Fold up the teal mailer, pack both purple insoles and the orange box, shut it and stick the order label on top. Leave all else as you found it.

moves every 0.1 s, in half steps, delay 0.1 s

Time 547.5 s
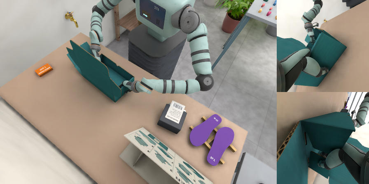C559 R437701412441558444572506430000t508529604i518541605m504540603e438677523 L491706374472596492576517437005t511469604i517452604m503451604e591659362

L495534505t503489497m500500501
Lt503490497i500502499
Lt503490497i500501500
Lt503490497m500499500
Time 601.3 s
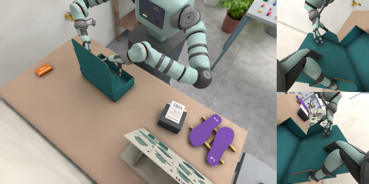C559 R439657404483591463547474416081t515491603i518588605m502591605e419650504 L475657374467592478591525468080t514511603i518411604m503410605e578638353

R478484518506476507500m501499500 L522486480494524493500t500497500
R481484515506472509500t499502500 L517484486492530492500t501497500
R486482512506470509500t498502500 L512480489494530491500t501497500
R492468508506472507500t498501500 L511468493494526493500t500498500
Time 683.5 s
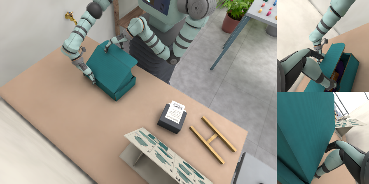C559 R437699391495600495575500434079t512494605i518585606m504585606e444643473 L474668421476597490590526536078t513506603i518420606m504410605e563677420

hold
hold
Ri500501500 Li499501500
hold
hold
Li500501500
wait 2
Ri500500499
Ri500500499
Ri500501499 Li500502500
Ri500502498
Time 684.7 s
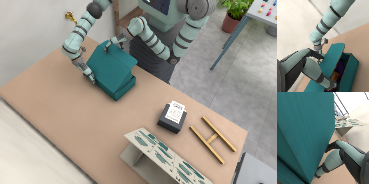C559 R437699391495600495575500434078t512494605i518583606m504585606e444643473 L474669421476597490590526536078t513506603i517419606m504410605e563677420

Ri501504498 Li500503501
Ri501504497
Ri501506497 Lt499500500
Ri501506496 Li500503501
Li500504500
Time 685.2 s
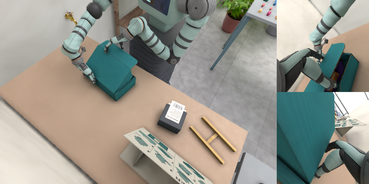C559 R437699391495600495575500434079t512494605i518586604m504585606e444643473 L474668421476597490590526536078t513506603i517420606m504410605e563677420

Ri500503499 Li500503500
Ri500499501 Li500502500
Li500504501
hold
Ri500498502
Li500503500
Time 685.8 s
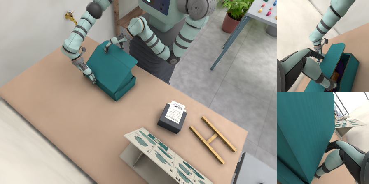C559 R437699391495600495575500434080t512494605i518588603m504585606e444643473 L474668421476597490590526536078t513507602i517420606m504410605e563677420

Ri500497502 Li500502500
hold
Ri500497501 Li500503501
hold
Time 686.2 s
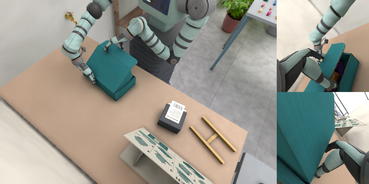C559 R437699391495600495575500434079t512494605i518585605m504585606e444643473 L474668421476597490590526536079t513507602i517420606m504410605e563677420

Lt500499500
Li501501500
Ri500499500
Ri501500499 Li501500500
Li500501500
hold
Ri500502499
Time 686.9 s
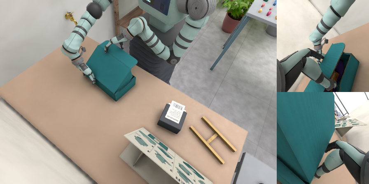C559 R437699391495600495575500434078t512494605i518583605m504585606e444643473 L474668421476597490590526536078t513506602i518420606m504410605e563677420

L502502500501502498500
Ri500502500 L499504496504502491500i500502501e486494495
L498506492
L500510492496500507500i500502500
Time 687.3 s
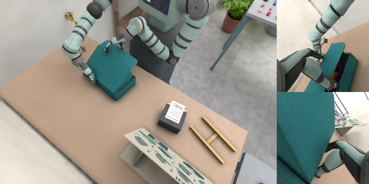C559 R437699391495600495575500434079t512494605i517585605m504585606e444643473 L474668420479598492591522536079t514507602i518419606m504410605e562676420

L501516494489498523500t498499500i500502500e546500452
L500518492487500532500i500501500
L500518490487500532500t497498500i500502500
Ri502499501 L497518488487500532500t496498501
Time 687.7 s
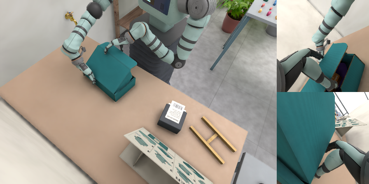C559 R437699391495600495575500434079t512494605i517586605m504585606e444643473 L474671419463592485585540534080t515508602i518417606m504410605e570676411

L495520487489502530500
L492522483489502523500i499506502
R500502502 L489524482493504514500t496496500i499507502
Ri502498501 L483522481499510502500t495496500i499507502
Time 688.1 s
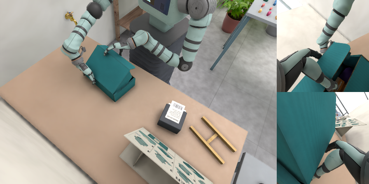C559 R437698391495600495575500434079t512494605i517586605m504585606e444643473 L472674416447582478576557531080t515510602i518416605m504410605e579675406

L479518480501516494500
Ri503498501 L477516481504520485500
L478516485506522476500t494496500i502510502
Ri503498500 L481518490506524472500
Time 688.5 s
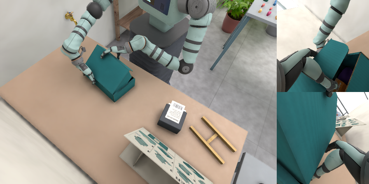C559 R437698390496600495575500433079t512494605i517585605m504585606e444642473 L468677413448585486581553523080t516510602i515411604m504410605e577671398

Ri503498500 L485520497504526472500t492496500i502514503e464454435
Ri503499500 L491526504504522474500i503518504e468458446
Ri502501499 L496528509503516477500t491495501i503518505e473470465
Ri502503498 L500530510501512477500e474480479
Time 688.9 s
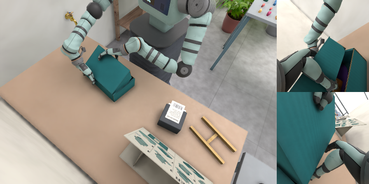C559 R437699390496600495575500434077t512494605i519581607m504585606e444643473 L466681413461592496591539512080t513509602i516413604m504410605e570663387

Ri501504497 L502524510501508479500i502512503e477486489
Ri501505497 L501518506502504483500i503508501
Ri501506496 L501512504501502487500
Ri501507497 Li503505501
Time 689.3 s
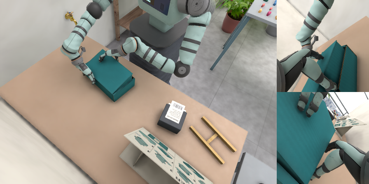C559 R437699391495600495575500434077t512494605i518582605m504585606e444643473 L466685414472596498596528509080t512509602i517420606m504410605e567661384

L499506502499502494500t496496500
Ri501502500
Li502505501
Ri501500501
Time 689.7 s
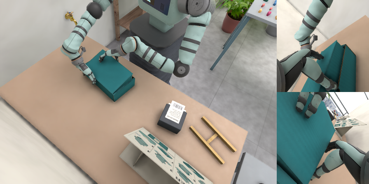C559 R437699391495600495575500434080t512494605i518587603m504585606e444643473 L466685414474596498596526509080t513509602i518420606m504410605e566661385

Ri501501501 Li502504500
Ri501500501
Ri501498501 Li502503500
Li502505502
Ri501496502 L500504502499502494500i501506502
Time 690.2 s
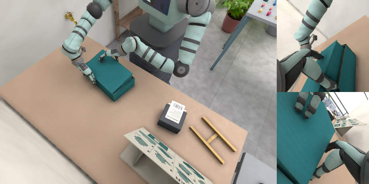C559 R437699390496600495575500434080t512494605i518588604m504585606e444643473 L466685414474597498596526509080t513509602i518419606m504410605e566661384

L500506502502502481500i501505501
Ri502496502 L499508502503502468500i501504500
L497506503501502463500i501503500
L497506505501502463500
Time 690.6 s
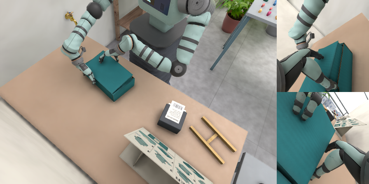C559 R437699390495600495575500434079t512494605i518586605m504585606e444643473 L467686415488599499599512509080t513508602i518419606m504410605e561659384

L497506503503502462500
Ri501500500 L496506501502502467500i501504501
L499508502502502481500t501502501i500504501
Ri500501499 L502512501t504504501i499494499
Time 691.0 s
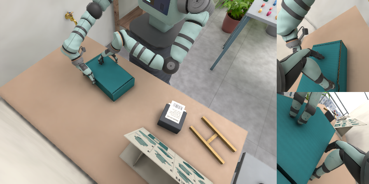C559 R437699391495600495575500434078t512494605i519583606m504585606e444643473 L466687415512599501599488508077t508506602i519421607m504410605e550653383

Ri500502499 Lt504504501i499490498
Li499490498
Ri500504498
Ri500504498 L500506502m500502501
Ri500505497
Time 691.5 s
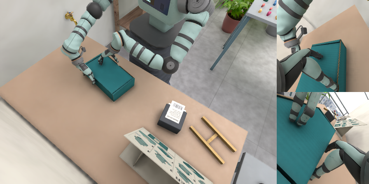C559 R437699391495600495575500434077t512494605i518582606m504585606e444643473 L466687415513599501599487508080t512510603i518412605m503409605e549653383

Ri500506497 Lt501501500
R500498502i501507496 L502504501
R500486502i501508496e508490498 L502492501e500486502
R502468500i501507496e517472494 L502474501m500502501e501466504
R502454501i500502499e519458493 L502456501m500501500e501450504
